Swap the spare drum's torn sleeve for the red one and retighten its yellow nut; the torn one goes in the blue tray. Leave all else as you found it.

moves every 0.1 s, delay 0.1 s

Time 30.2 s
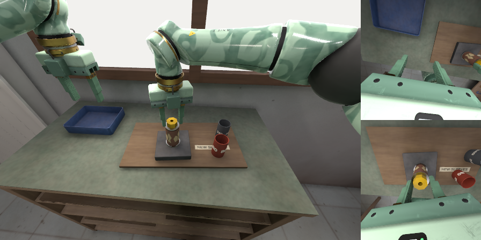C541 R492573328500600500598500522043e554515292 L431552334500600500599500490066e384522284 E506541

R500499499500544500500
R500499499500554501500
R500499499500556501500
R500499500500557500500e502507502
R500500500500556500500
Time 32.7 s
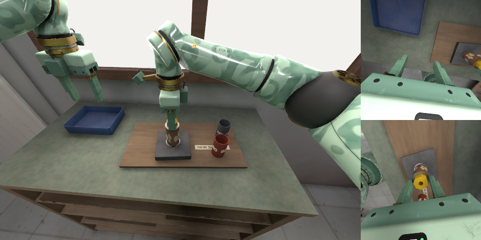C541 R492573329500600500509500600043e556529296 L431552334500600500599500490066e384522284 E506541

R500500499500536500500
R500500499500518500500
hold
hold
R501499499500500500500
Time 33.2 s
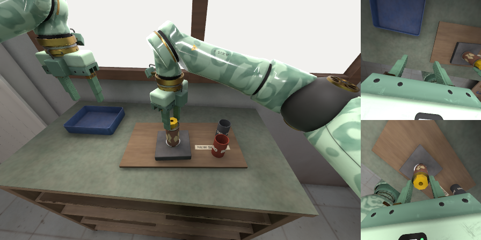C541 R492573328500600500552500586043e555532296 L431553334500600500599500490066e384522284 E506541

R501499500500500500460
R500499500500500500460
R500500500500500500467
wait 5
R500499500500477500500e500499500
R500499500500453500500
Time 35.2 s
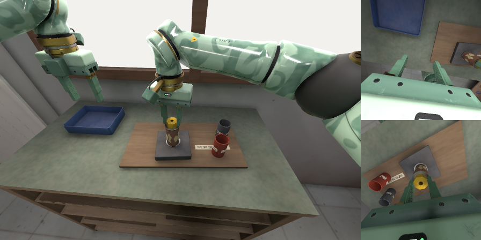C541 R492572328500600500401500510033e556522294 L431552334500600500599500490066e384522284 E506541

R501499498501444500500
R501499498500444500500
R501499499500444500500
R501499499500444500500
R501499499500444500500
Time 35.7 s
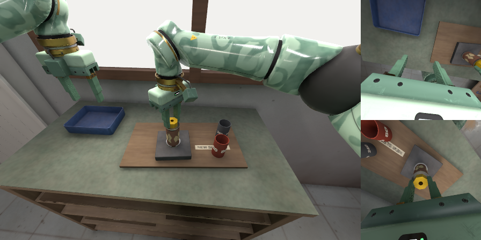C541 R492573329500600500441500419033e555520294 L431553334500600500599500490066e384522284 E506541

R502499499501444500500
R502499499501444500500
R502499500501444500500
R502499500501444500500
R502499500501444500500
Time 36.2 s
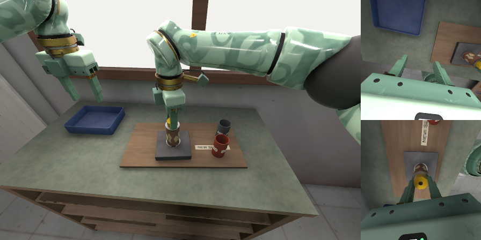C541 R492573328500600499540500409033e555517293 L431553334500600500599500490066e384522284 E506541

R501499500501444500500
R501499500501444500500
R501499501501444500500
R501499501501447500500
R501499501501464500500
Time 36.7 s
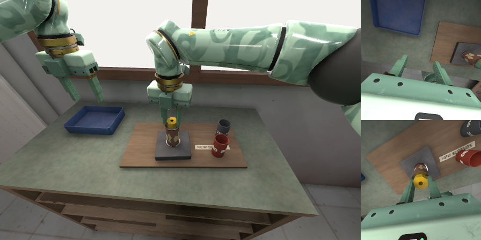C541 R492572328500600499599500489033e554515292 L431553334500600500599500490066e384522284 E506541

R501499501501483500510
R501499501501494500500
hold
hold
R499499499500504500500
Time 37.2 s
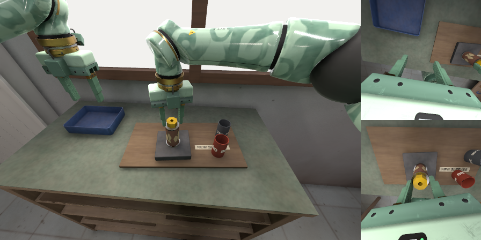C541 R492572329500600500597500524043e554514292 L431553334500600500599500490066e384522284 E506541

R500500499500522501500e502504502
R500500499500541501500
R501500499500550500500
R500499499500552500500
R499499499500552500500
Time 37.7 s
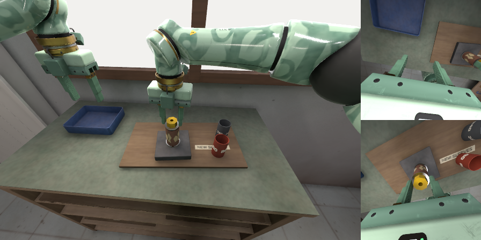C541 R492572328500600500597500475043e555515292 L431552334500600500599500490066e384522284 E506541

R500499500500553500500
R500499500500553500500e502508502
R500500499500552501500
R500500499500551501500
R500500499500551500500
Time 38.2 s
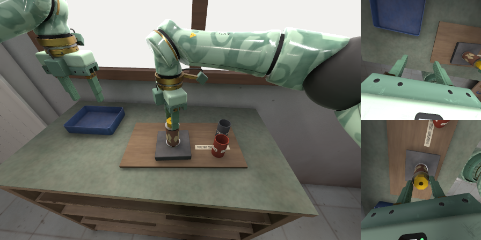C541 R492573328500600500524500403043e555518293 L431553335500600500599500490066e384522284 E506541

R500499500500552500500
R500499499500552500500
R501499499500552500500
R500500499500552500500
R500500500500553500500
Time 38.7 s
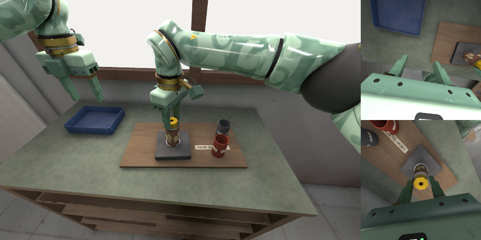C541 R492572328500600500434500425043e556520294 L431553335500600500599500490066e384522284 E506541

R500500499500552500500
R500499499500551500500
R500499499500552500500
R500499499500553500500e500509502
R500500499500552500500
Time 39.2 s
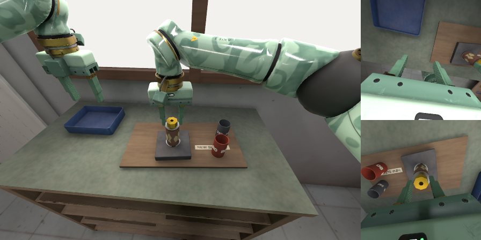C541 R492572328500600500401500513043e556523294 L431553335500600500599500490066e384522284 E506541

R500500500500551500500
R500500499500552500500
R500499499500552500500
R501499499500549500500
R500500499500533500500
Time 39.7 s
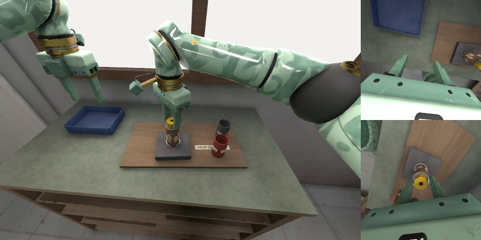C541 R492573329500600500446500584043e556526295 L431553335500600500599500490066e384522284 E506541

R500500499500516500500
R500499500500505500500
hold
R500499499500500500500
R500500499500500500460
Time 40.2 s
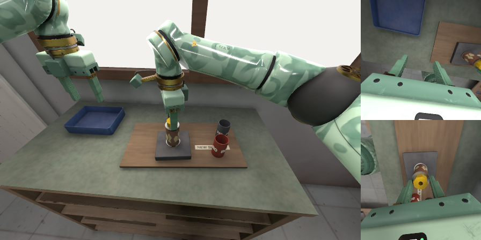C541 R492573329500600500476500597043e556528295 L431553335500600500599500490066e384522284 E506541

R500500499500500500460
R500499499500500500462
R500499499
hold
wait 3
R500499499500478500500
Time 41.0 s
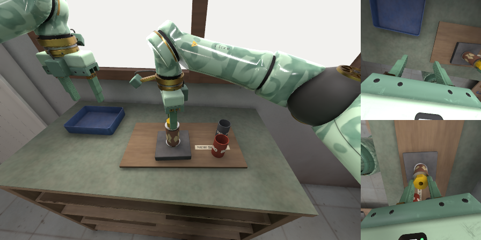C541 R492573329500600500476500597033e556528295 L431553335500600500599500490066e384522284 E506541

R500498499500457500500
R500498499500449500500
R500497499500448500500
R500497499500448500500e500495499
R500497499500448500500
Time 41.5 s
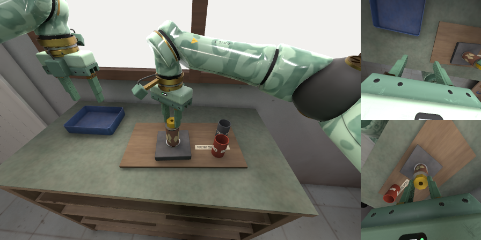C541 R492572328500600500409500542033e556524295 L431553334500600500599500490066e384522284 E506541

R500496499500448500500
R500496499501448500500
R501496499501448500500
R501496499501449500500
R501496499500448500500
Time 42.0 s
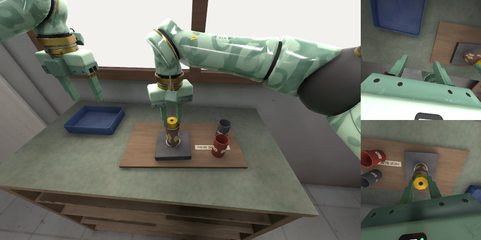C541 R492572328500600500410500457033e556521294 L431552334500600500599500490066e384522284 E506541

R501496499500448500500
R501496499501449500500
R501496499500449500500
R501496499500448500500
R501496499501447500500
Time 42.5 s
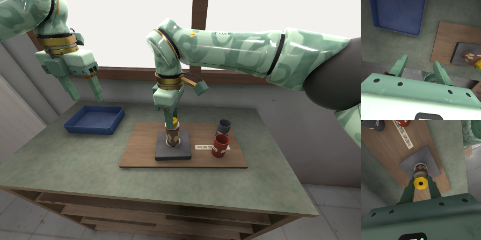C541 R492572328500600500483500401033e555518293 L431552334500600500599500490066e384522284 E506541

R501496500500448500500
R501496500500448500500
R501496500501448500500
R501496500501448500500
R501496500501448500500
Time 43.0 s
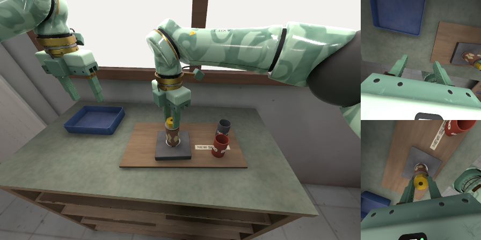C541 R492572328500600499572500431033e555515292 L431552334500600500599500490066e384522284 E506541

R501496500501447500500
R501496500501448500500
R501496500501451500500
R500499500500467500500
R500500500500484500500
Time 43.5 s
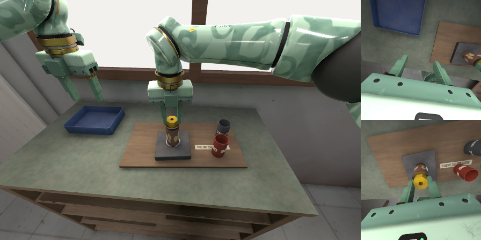C541 R492571328500600500599500516033e555513291 L431552334500600500599500490066e384522284 E506541

hold
hold
R500499500500500500500
hold
hold
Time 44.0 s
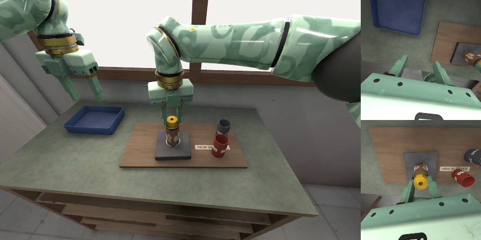C541 R492571328500600500597500524033e554513291 L431552334500600500599500490066e384522284 E506541

R500493499
R501487499 L501500500
R504481499 L506500499
R510480498500502500500 L515501498
R523484497500505500500e521492497 L528503496
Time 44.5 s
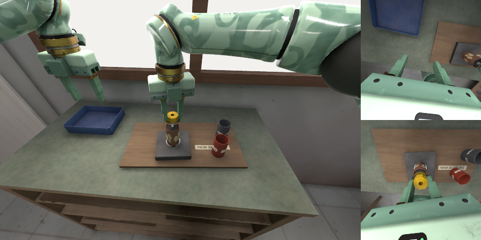C541 R493565328500600500597500524033e555511290 L433553334500600500599500490066e385522284 E506541

R536491495500508500500e535495497 L540505495
R546495495500510500500e543498496 L549506495
R549497495499511500500e545498492 L553506495
R551498494499512499500 L554507494
R551498494499512499500 L553507494
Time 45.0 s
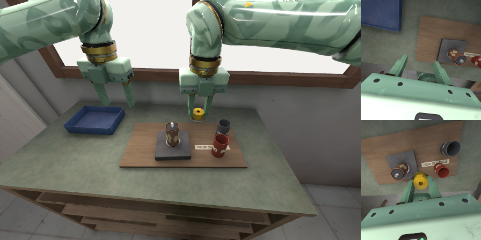C541 R514562327499600500600501507033e573508288 L457557332500600500599500490066e396520293 E506541

R551498494500512500500 L553507494
R552498494500512500500 L554506495
R552498494499512499500 L551506495
R551498494499511499500 L545505495501500499500e536503512
R551498494500511499500 L532504496
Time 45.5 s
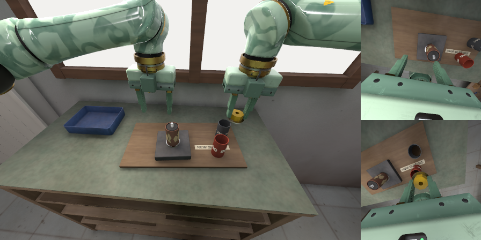C541 R545561324500600500599500483033e600509276 L487561329500600499599500490066e420518303 E506541

R551498494500512500500 L520502498
R551497494499512500500 L509500499
R551498494500512499500
R551498495500512499500
R550498495500511500500
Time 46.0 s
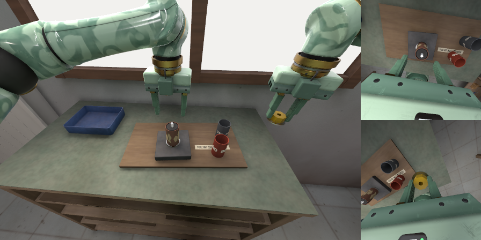C541 R569561321500600500593501464033e613510265 L492561329500600500599500490066e424519304 E506541

R547498495500510500500
R542498495499510499500
R530498497499507499500
R518499498500504499500
R508499499
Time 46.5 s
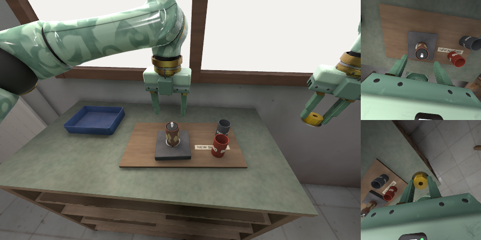C541 R590560319499600500586500449033e622513255 L492561329500600500599500490066e424519304 E506541

hold
R500499499
hold
L500500499
L501506499
L501514499
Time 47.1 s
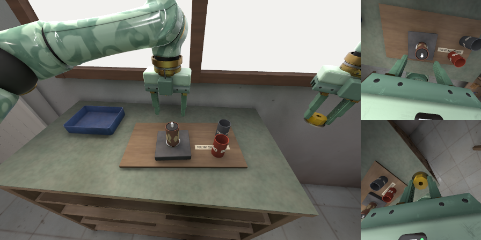C541 R592560319500600500586500449033e622513254 L492562329500600500599500490066e424519304 E506541

L502526498
L502534498
L502535498
L501531499
L500524499
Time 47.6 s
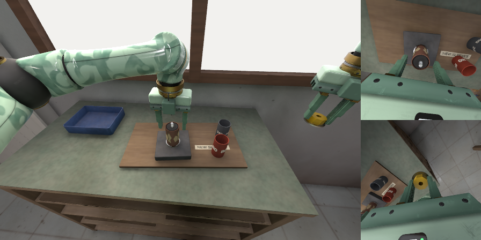C541 R592560319500600500586500449033e622513254 L493579328500600500600500490066e423530306 E506541

L500515499
L500507499
hold
hold
L499499499500500500473
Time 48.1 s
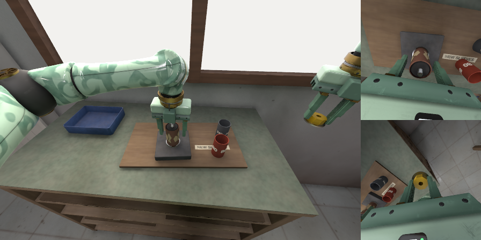C541 R592560319500600500586500449033e622513254 L493583328500600500600500490066e423533307 E506541

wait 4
L500500499500500500494
hold
hold
L500493500
L500486500e502494500
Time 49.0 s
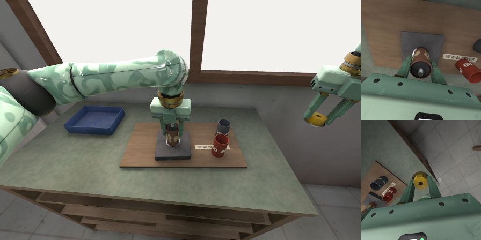C541 R592560319500600500586500449033e622513254 L493583328500600500600500490044e423533307 E506541

L500476499e503488499
L500469499
L500464500
L500464500
L498465501
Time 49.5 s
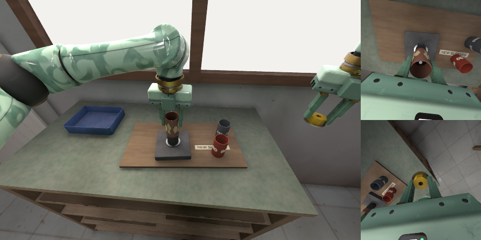C541 R592560319500600500586500449033e622513254 L493568328500600500599500490044e424522305 E506541

L493467502
L482476507
L469486512
L459496517e472507495
L454503519
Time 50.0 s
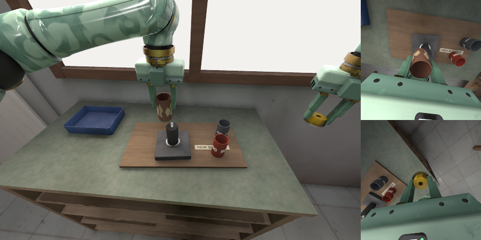C541 R592560319500600500586500449033e622513254 L486556331501600500599499490044e420516302 E506541

L452506519
L452506519
L452506519
L452506520
L452505520
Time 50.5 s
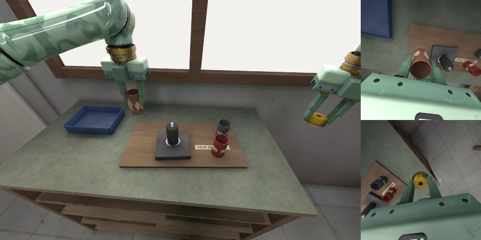C541 R592560319500600500586500449033e622513254 L460559342501600500599499490044e404522298 E506541

L452505519e484514495
L452505519e487513496
L452507520
L452506520
L452506520
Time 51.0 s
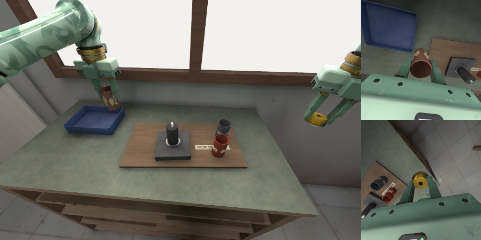C541 R592560319500600500586500449033e622513253 L434562353501600500599499490044e396528295 E506541

L452506520
L453507519
L458513517
L465522515501500502500
L477532510
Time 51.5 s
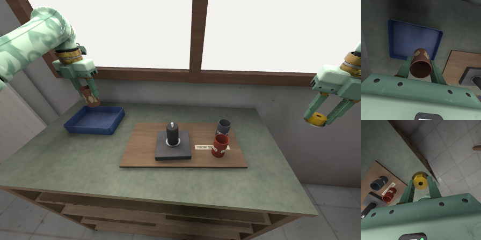C541 R592560319500600500586500449033e622513254 L410567364501600500599499490044e395532295 E506541

L489538505
L496539502
L499535500
L501526500
L501517500
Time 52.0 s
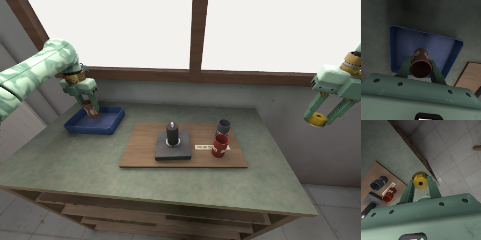C541 R592560319500600500586500449033e622513253 L403586367499600500599501490044e394543295 E506541

L501511499
L500508499
L500504499
hold
hold
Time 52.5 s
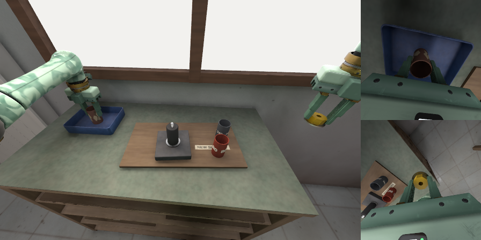C541 R592560319500600500586500449033e622513254 L403593367500600500599500490044e394546295 E506541

hold
L500500500
L500502500
L500504500
L500499500
hold
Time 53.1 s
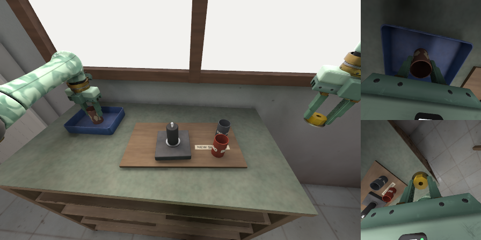C541 R592560319500600500586500449033e622513254 L403593367500600501600500490044e394546295 E506541

hold
hold
hold
hold
L500500499500500500522
hold
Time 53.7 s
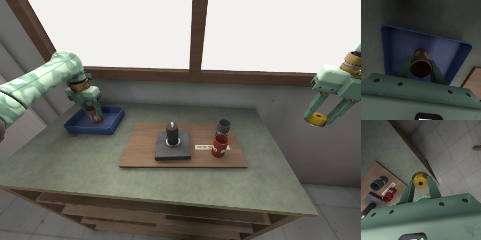C541 R592560319500600500586500449033e622513254 L403593367500600500599500490052e394546295 E506541

hold
hold
L500497499
L500491499
L500482500
L500469500
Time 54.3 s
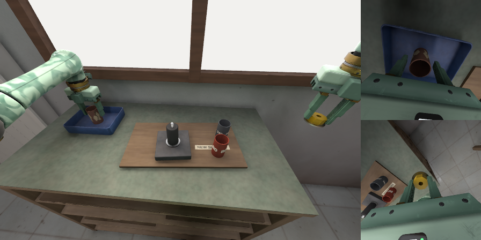C541 R592560319500600500586500449033e622513254 L403591367500600500599500490066e394545295 E506541

L503462498
L512463495
L525469491
L538480486
L547488483
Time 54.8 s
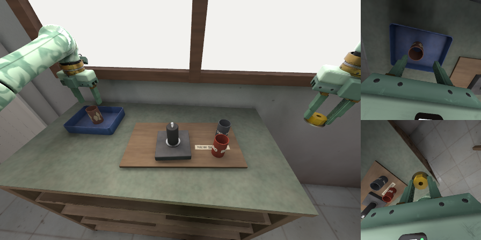C541 R592560319500600500586500449033e622513254 L410573364499600501599501490066e394536295 E506541

L551491482
L553492481
L553492481
L553492481
L553492481
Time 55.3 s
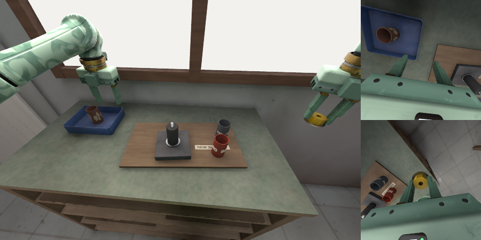C541 R592560319500600500586500449033e622513254 L435569356499600501599501490066e397532296 E506541

L553492482
L553492482500500499500
L552492482
L552491481
L553492481e531491509
